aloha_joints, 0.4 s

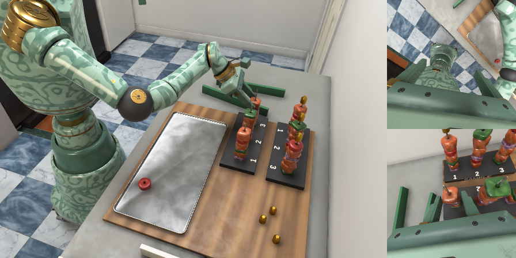R joints 60 32 -58 85 46 -92 -84, 660 -271 944, 65 -27 -71, -40 -92 -1, 44. L joints 132 1 -87 88 164 -115 127, 343 -67 1237, 0 0 -100, 0 -100 0, 110. Torso joints 346. Base. Camera 340 -984 1539, 12 71 -69, 98 -17 0
[2.307, 0.021, -1.526, 1.538, 2.862, -2.007, 2.219, 1.00, 1.050, 0.564, -1.008, 1.480, 0.796, -1.614, -1.471, 0.40, 0.346, 0.000, 0.000, 0.000]

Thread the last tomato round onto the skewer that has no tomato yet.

[2.307, 0.021, -1.526, 1.538, 2.862, -2.007, 2.219, 1.00, 0.890, 0.756, -0.991, 1.888, 0.834, -1.744, -1.335, 0.40, 0.346, 0.000, 0.000, 0.000]
